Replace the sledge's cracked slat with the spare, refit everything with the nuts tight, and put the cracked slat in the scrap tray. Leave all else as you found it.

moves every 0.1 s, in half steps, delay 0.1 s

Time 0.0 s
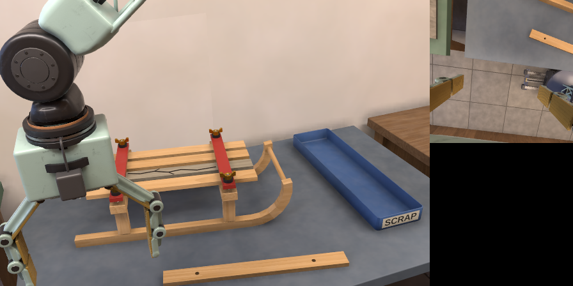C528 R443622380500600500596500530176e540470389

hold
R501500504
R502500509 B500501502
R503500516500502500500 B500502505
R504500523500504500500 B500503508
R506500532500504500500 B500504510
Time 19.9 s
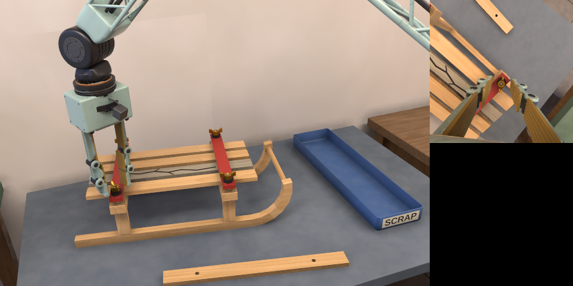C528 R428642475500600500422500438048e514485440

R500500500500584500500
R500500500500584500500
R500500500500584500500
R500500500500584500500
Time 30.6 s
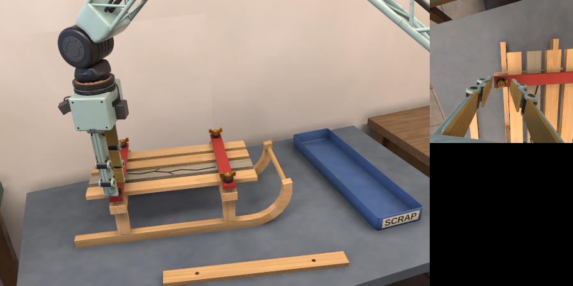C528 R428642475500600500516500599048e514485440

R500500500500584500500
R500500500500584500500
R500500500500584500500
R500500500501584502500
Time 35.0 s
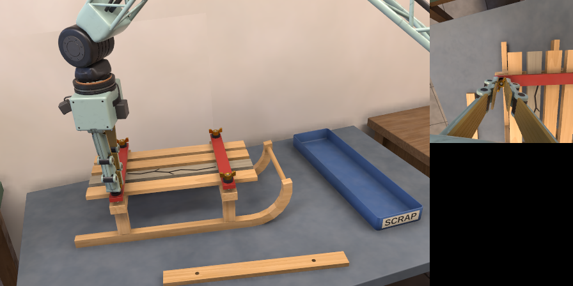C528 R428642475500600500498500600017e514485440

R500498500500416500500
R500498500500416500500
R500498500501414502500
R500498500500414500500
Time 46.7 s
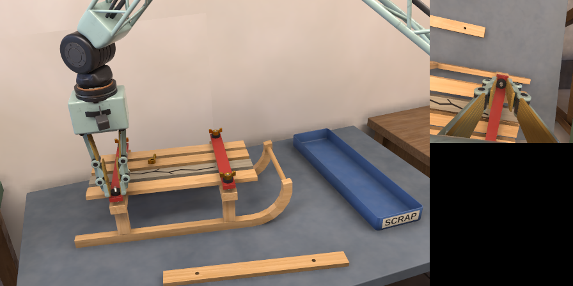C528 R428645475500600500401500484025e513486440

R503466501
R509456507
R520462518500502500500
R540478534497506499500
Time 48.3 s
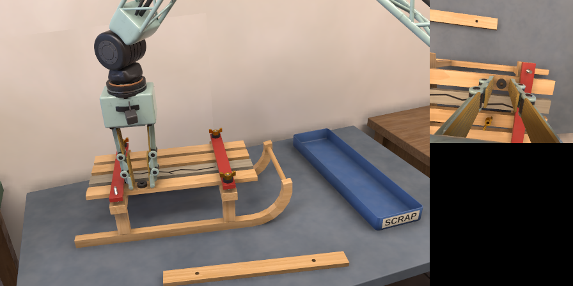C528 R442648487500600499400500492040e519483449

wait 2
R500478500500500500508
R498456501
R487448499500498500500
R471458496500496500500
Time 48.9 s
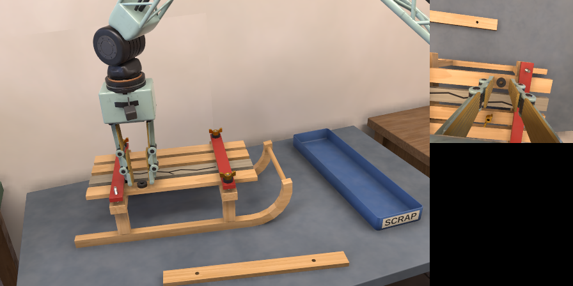C528 R442644487500600499400500492044e521481448

R449472494500494500500
R436482490
R439494491502496499500
R455500493
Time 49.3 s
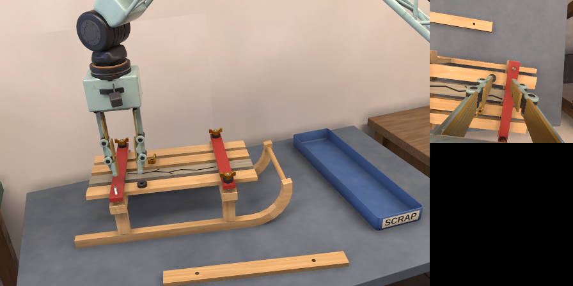C528 R433637485500600499401500489048e519482445

R475500496501498502500
R491500499
hold
hold
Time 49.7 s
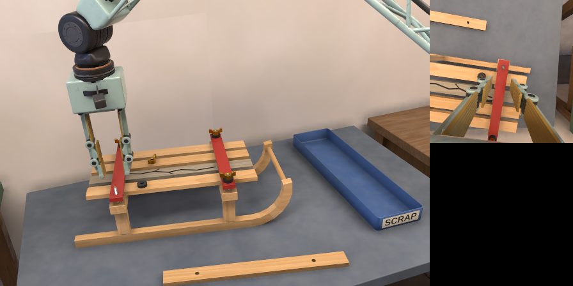C528 R427637484501600500401501487048e515486445

R500518500
R502536499
R500548500
R500542500
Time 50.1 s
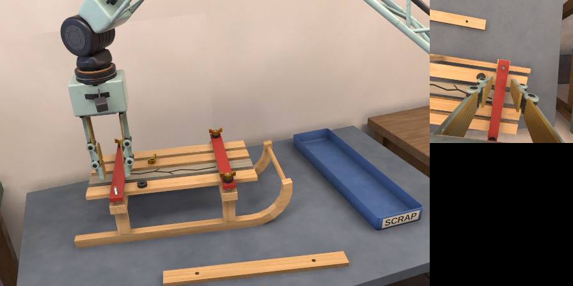C528 R427640484500600500401500487048e514487445

R500532500
R500522500501502502500
R500512500
hold
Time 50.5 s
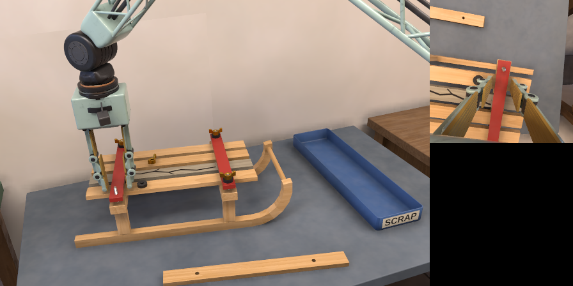C528 R427647484500600500401500488048e512491446

hold
R500498500500500500460
R500500500500500500460
R500500500500500500460
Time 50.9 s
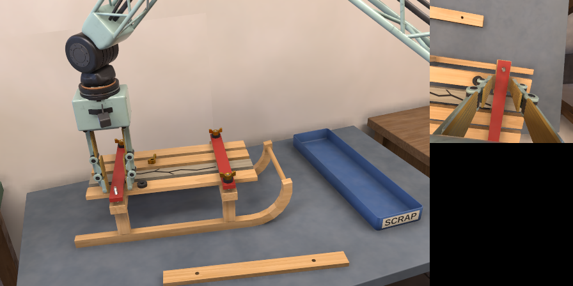C528 R427648484499600500401499488048e512490446

R500500500500500500460
R500500500500500500466
hold
hold
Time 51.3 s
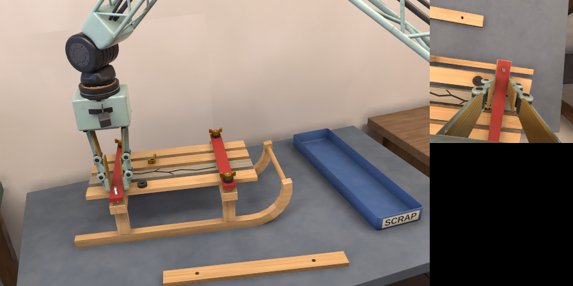C528 R427648484499600500401499488031e512491446

hold
R501490502493500498500
R500478504487500499500
R500472506482500498500
R498472505485500499500
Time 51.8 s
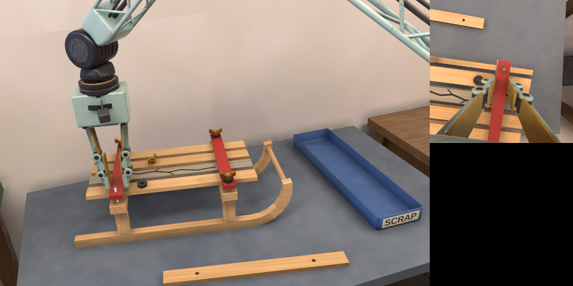C528 R427646485500600496401500488031e513491448

R489478504487506499500
R477482502491512499500
R456490502494524500500
R441498501498532501500
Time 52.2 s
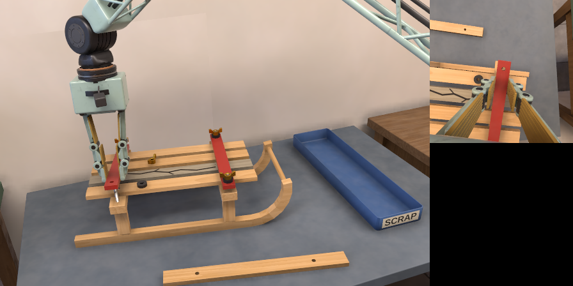C528 R425641486501599486400500492031e513494453

R433504504503536501500
R432506506505538502500
R433508510508538504500
R433514514510538503500
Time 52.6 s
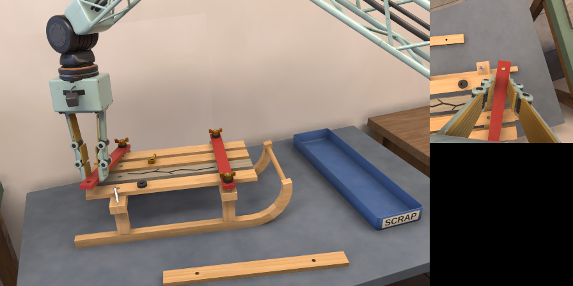C528 R412641486499599485402502517031e506502453

R434518518511536502500
R436520524513536501500
R441520524513534500500
R449520523512530498500
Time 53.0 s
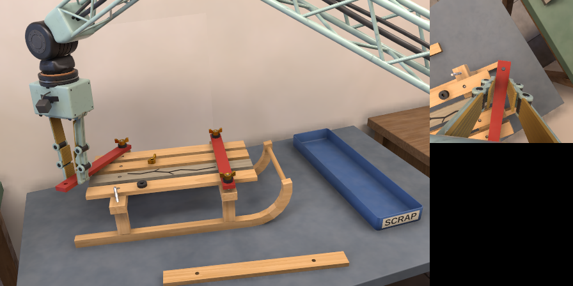C528 R398644490498600492410501543031e499513452

R466518517510520498500
R483516511510510498517
R494508502
hold
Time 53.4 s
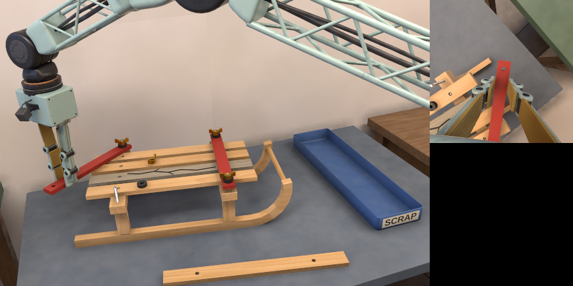C528 R391648493500600499418501557031e493524451

R500498500501500502500
hold
hold
hold
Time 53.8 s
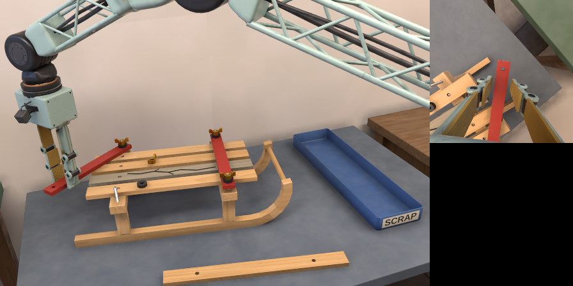C528 R391648493500600500418500557048e493523451

R500476500500502500500
R502454499500510500500
R515444499500528500500
R531458497500548500500
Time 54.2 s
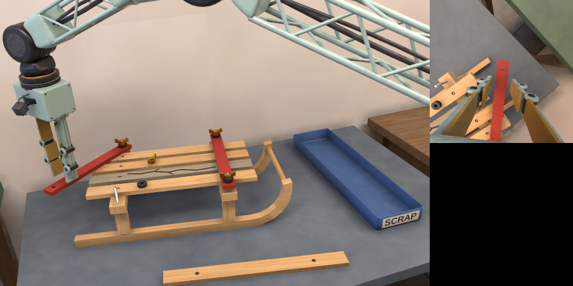C528 R391641493499600500421499561048e494521450

R550468496500564500500
R566474493499574498500
R574484494497580499500
R579492494497582499500
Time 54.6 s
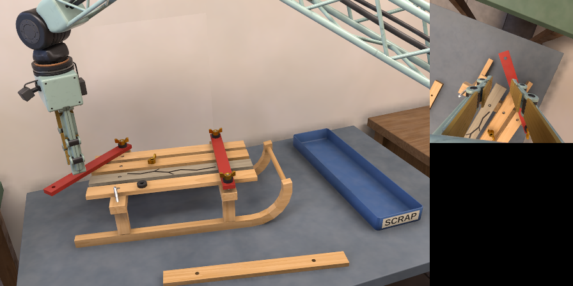C528 R402636492499600501458499591048e501507449

R581494493499582498500
R578498492499582496500
R578500492497582497500
R578500492497580497500
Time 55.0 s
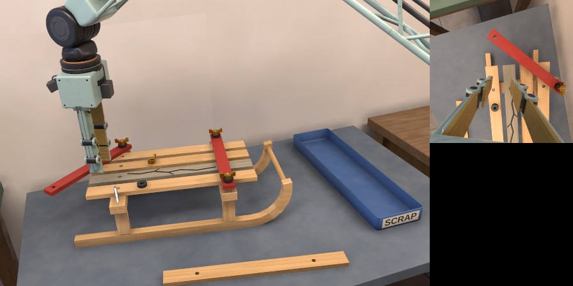C528 R419635491498600501517500599048e511492448

R580498491499580496500
R578500492499582496500
R579500494497582497500
R578500492497582497500
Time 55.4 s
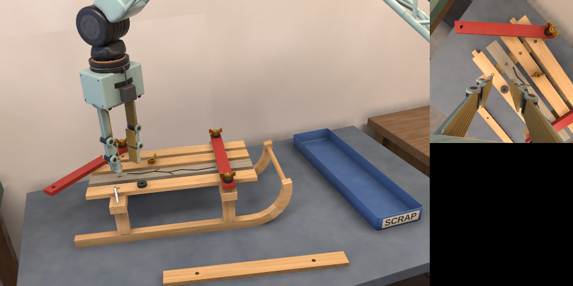C528 R435635489498600500569501572048e521481447

R578500492499582496500
R578498492499582496500
R579500494499580496500
R578500492497580497500
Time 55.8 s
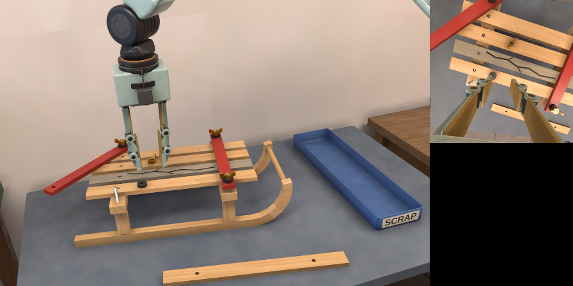C528 R452635487498600500598502521048e529472446

R578500492497580497500
R579498494499582496500
R578500492499582496500
R577500490499582496500
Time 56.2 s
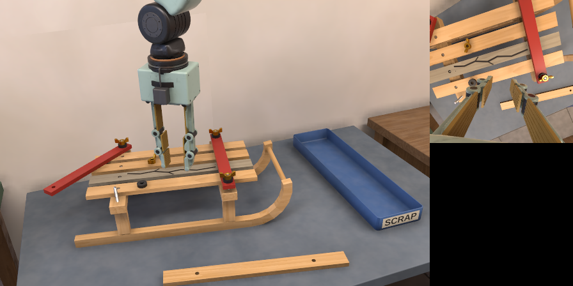C528 R468635486498600500593502462048e538465446

R578500492499580496500
R579500494499580496500
R579500494499582496500
R576500493499580498500
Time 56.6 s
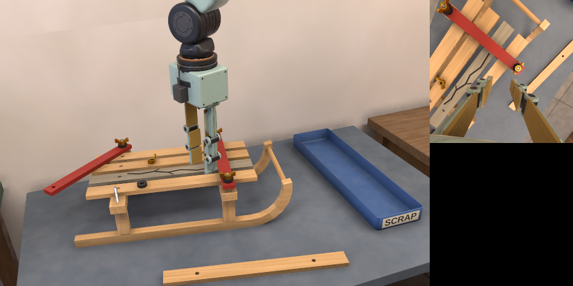C528 R485635484498600500556501417048e547459445

R566500493499568498500
R549500494499552496500
R526500497499530496500
hold
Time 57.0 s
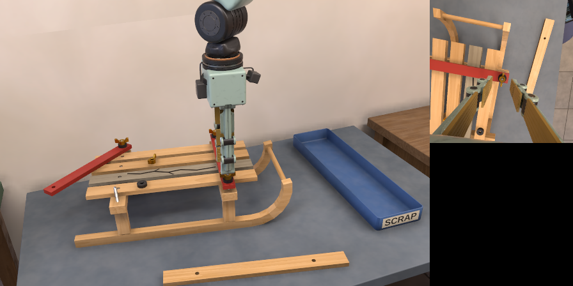C528 R497635483498600500513501401048e554454445

hold
hold
R498520501499498498500
R498540501499496498500
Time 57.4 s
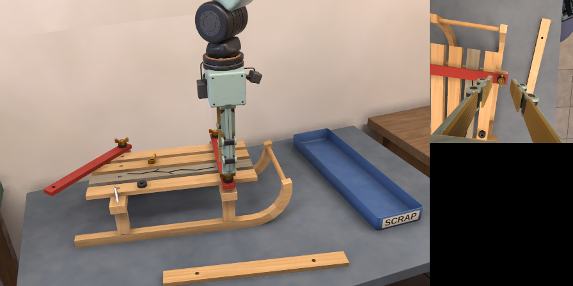C528 R497635483499600500512500401048e554454445

R498544501
R500530500
R502512499
hold
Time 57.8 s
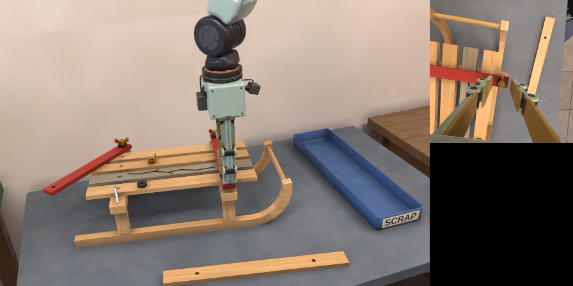C528 R497643483500600500513500401048e549458448

R500500500
hold
hold
hold
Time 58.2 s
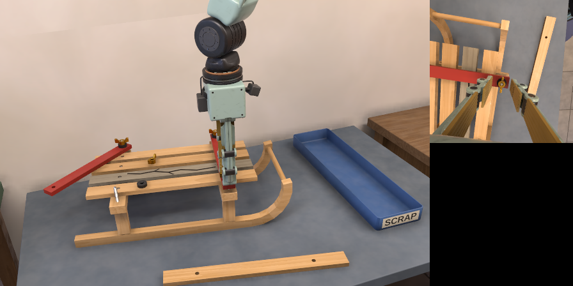C528 R497643483500600500513500401048e549458448

R500500500500496500467
R500500500500490500500
R500500500500464500500
R500500500500436500500
R500500500500420500500
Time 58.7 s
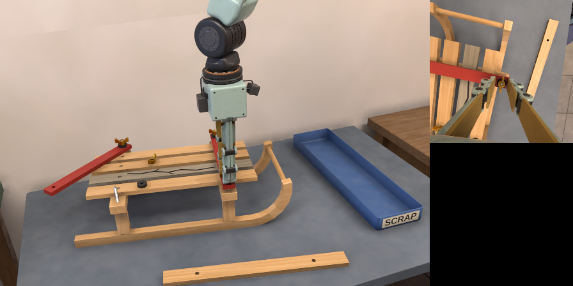C528 R497643483500600500525500403025e549458448

R500500500500418500500
R500500500500418500500
R500500500500418500500
R500500500500418500500
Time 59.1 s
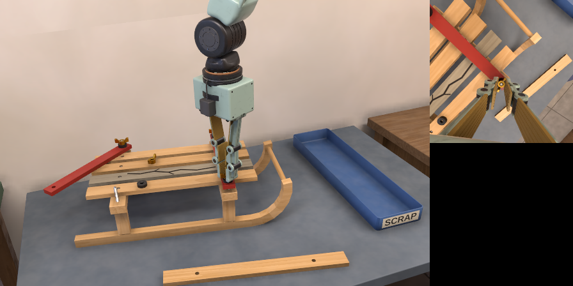C528 R497643483500600500574500433017e549458448

R501500502500418500500
R501500502500418500500
R500500500500418500500
R500500500500420500500
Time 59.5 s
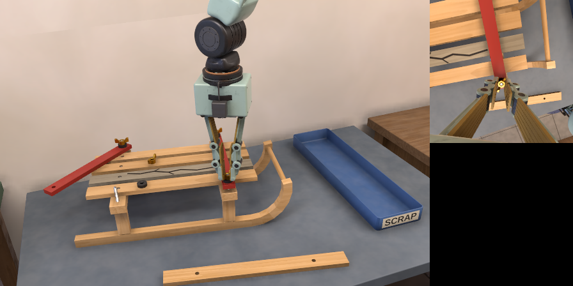C528 R497643483500600500599500487017e549458448

R500500500500418500500
R501500502500418500500
R500500500500418500500
R498500501500418500500
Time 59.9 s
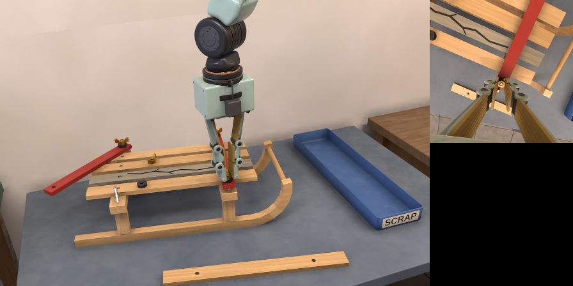C528 R497643483500600500590500545017e549458448

R498500501500418500500
R498500501500420500500
R500500500500420500500
R500498500500418500500
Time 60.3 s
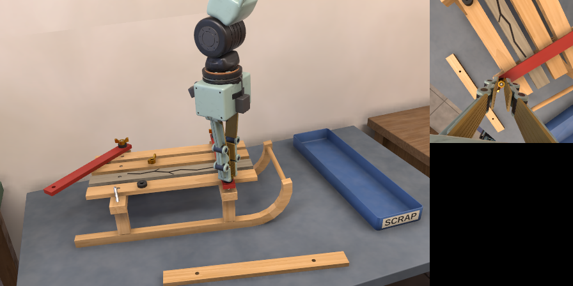C528 R497643483501600500549500587017e549459448

R500498500500418500500
R498498501500418500500
R498498501501418502500
R500498500501418502500
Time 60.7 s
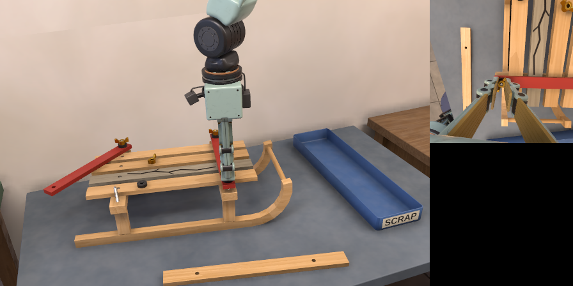C528 R497643483501600500492500600017e549459448

R500498500500420500500
R500498500499420498500
R500498500500418500500
R500498500498418501500
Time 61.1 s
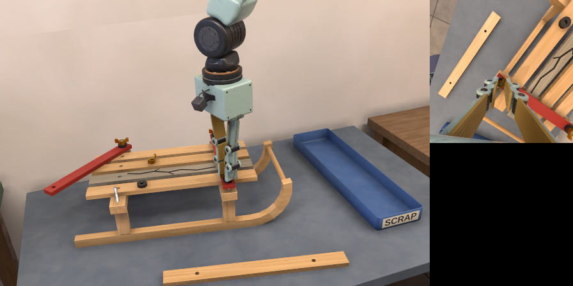C528 R497643483501600500438500578017e549458448

R500498500498418501500
R500500500500418500500
R500500500501418502500
R500500500500420500500
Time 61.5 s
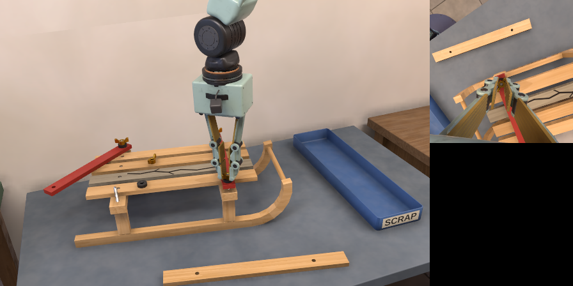C528 R497643483500600499404501529017e549458448

R500500500500420500500
R500500500500418500500
R500498500500418500500
R500498500500418500500
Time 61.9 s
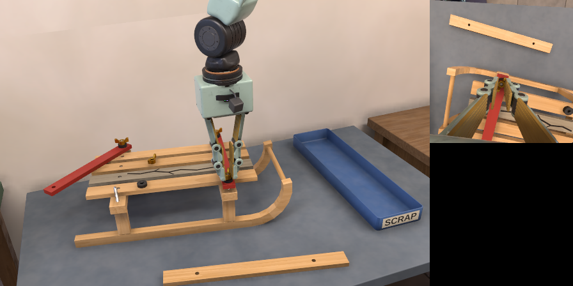C528 R497643483500600500404500471017e549458448

R500498500500424500500
R500498500500452500500
R500500500500482500500
hold
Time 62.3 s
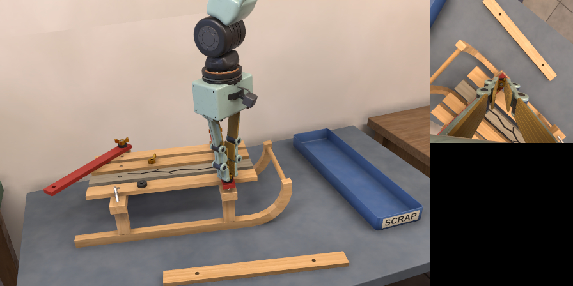C528 R497643483501600500430500428017e549458448

hold
R500500500500504500531
R500500500500514500500
R500500500500540500500
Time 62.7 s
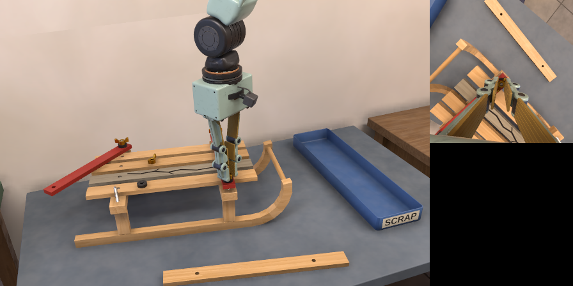C528 R497643483501600500430500429020e549458448

R500500500500568500500
R500500500500582500500
R500500500500586500500
R500500500500586500500
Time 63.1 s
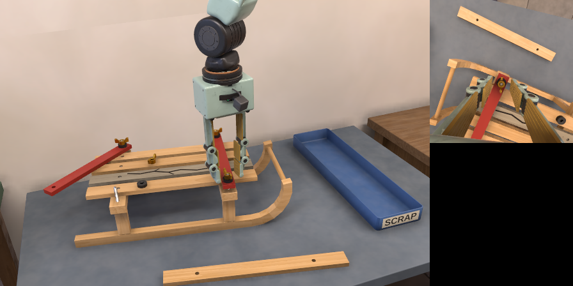C528 R497643483500600500405500470048e549458448

R500500500500584500500
R500500500502584499500
R500500500502584499500
R500500500500584500500
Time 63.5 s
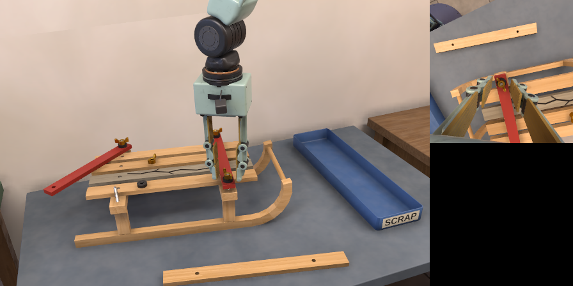C528 R497643483500600500405500531048e549458448

R500500500500584500500
R500500500500584500500
R500500500500584500500
R500500500500584500500
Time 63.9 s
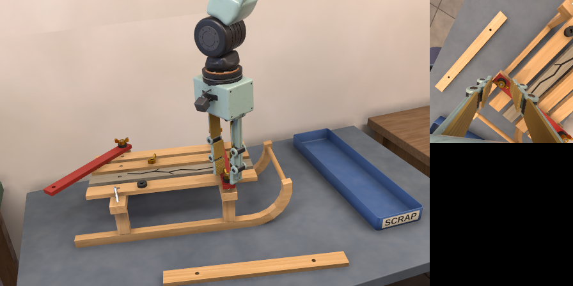C528 R497643483500600500440500580048e549458448

R500500500500584500500
R500500500500584500500
R500500500500584500500
R500500500500584500500
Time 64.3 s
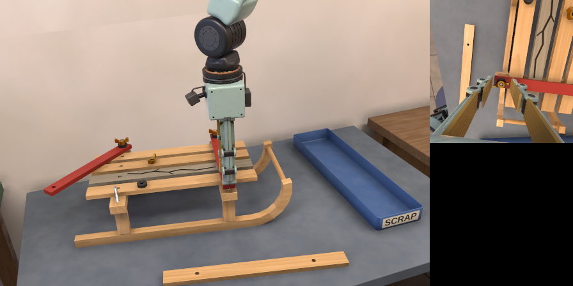C528 R497643483500600500497500600048e549458448

R500500500500584500500
R500500500500584500500
R500500500500584500500
R500500500500584500500
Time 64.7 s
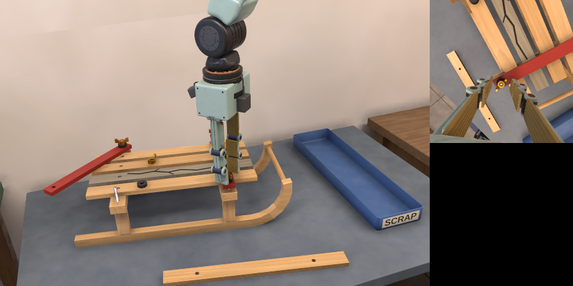C528 R497643483500600500556500583048e549458448

R500500500500584500500
R500500500500584500500
R500500500500584500500
R500500500500584500500
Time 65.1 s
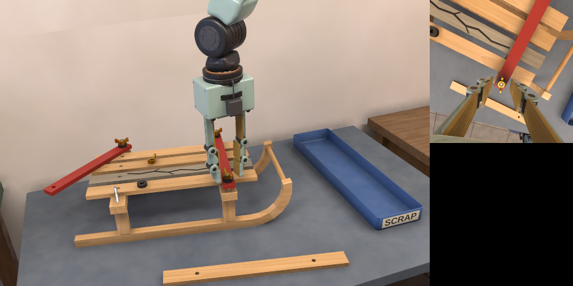C528 R497643483500600500594500535048e549458448

R500500500500584500500
R500500500500584500500
R500500500500584500500
R500500500500584500500
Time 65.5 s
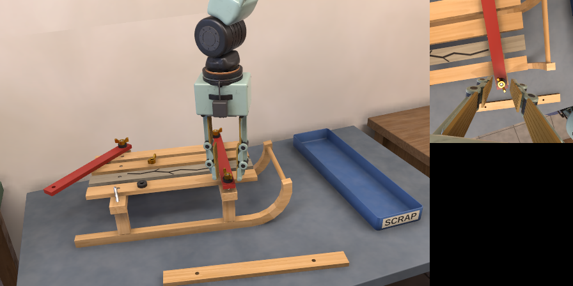C528 R497643483500600500597500475048e549458448

R500500500500584500500
R500500500500584500500
R500500500500584500500
R500500500500584500500
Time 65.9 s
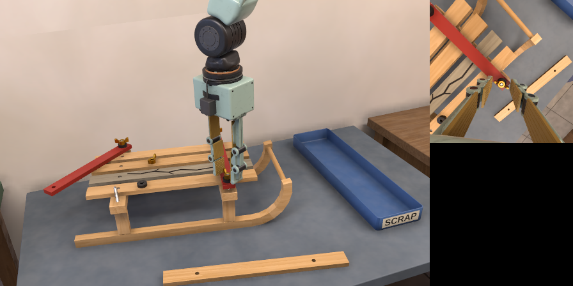C528 R497643483500600500564500423048e549458448

R500500500500584500500
R500500500500584500500
R500500500500584500500
R500500500500584500500
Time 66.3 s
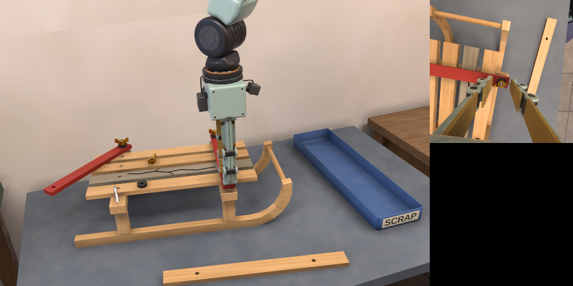C528 R497643483500600500508500400048e549458448

R500500500500580500467
R500500500500554500500
R500500500500520500500
R500500500500472500500
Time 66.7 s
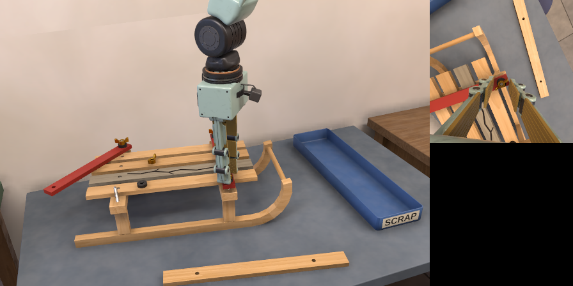C528 R497643483500600500462500408033e549458448

R500498500500434500500
R500498500500416500500
R500498500500414500500
R500498500500414500500
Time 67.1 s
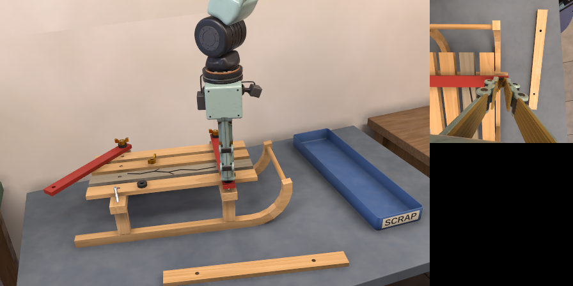C528 R497643483500600500506500400017e549458448

R500498500500414500500
R500498500500414500500
R500498500500414500500
R500498500500414500500
